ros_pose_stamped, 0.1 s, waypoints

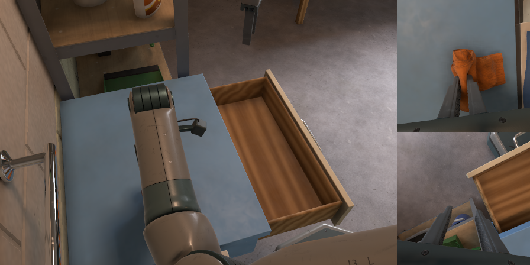R 556 -442 950, 0 0 -100, -1 100 0, 50. L 604 123 897, -7 11 -99, -57 81 13, 14. Base. Camera 405 458 1604, 20 -58 -79, -94 -33 0
right_pose: {position: {x: 0.5558, y: -0.4419, z: 0.9498}, orientation: {x: 0.007, y: -1.000, z: 0.000, w: 0.001}}
right_gripper: {position: 0.0501}
left_pose: {position: {x: 0.6038, y: 0.1230, z: 0.8971}, orientation: {x: 0.299, y: -0.952, z: -0.063, w: 0.015}}
left_gripper: {position: 0.0136}
base: {forward: 0.0000, left: 0.0000, turn_left: 0.000}

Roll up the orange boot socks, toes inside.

right_pose: {position: {x: 0.5553, y: -0.4408, z: 0.9509}, orientation: {x: 0.007, y: -1.000, z: 0.000, w: 0.000}}
left_pose: {position: {x: 0.5825, y: 0.1532, z: 0.9341}, orientation: {x: 0.312, y: -0.933, z: 0.169, w: -0.058}}
left_gripper: {position: 0.0073}
base: {forward: 0.0000, left: 0.0001, turn_left: -0.001}
